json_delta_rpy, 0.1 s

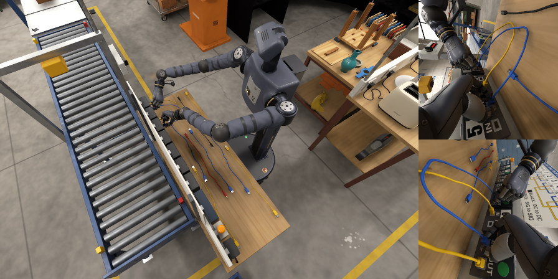R 671 -317 93, 68 8 -73, -4 100 7, 11, tips 15 29 124, 15 65 125, 6 46 63, -10 42 57, -22 42 52. L 638 -150 93, 65 10 -75, -14 99 1, 10, tips 15 -30 124, 15 -67 126, 7 -44 64, -10 -42 57, -22 -42 52. Base. Camera 630 674 1227, -17 -46 -87, -93 37 -2

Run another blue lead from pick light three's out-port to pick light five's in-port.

{"right": {"grip": 0.12, "middle": {"middle_x": 0.0, "middle_y": 0.1, "middle_z": 2.2}, "ring": {"ring_x": 0.1, "ring_y": -0.7, "ring_z": 2.0}}, "left": {"position": {"x": -0.4, "y": 0.2, "z": -0.1}, "grip": 0.12, "middle": {"middle_x": 0.0, "middle_y": 1.1, "middle_z": 1.2}, "ring": {"ring_x": 0.0, "ring_y": 0.2, "ring_z": 1.0}, "little": {"little_x": 0.6, "little_y": 1.4, "little_z": 1.7}}}
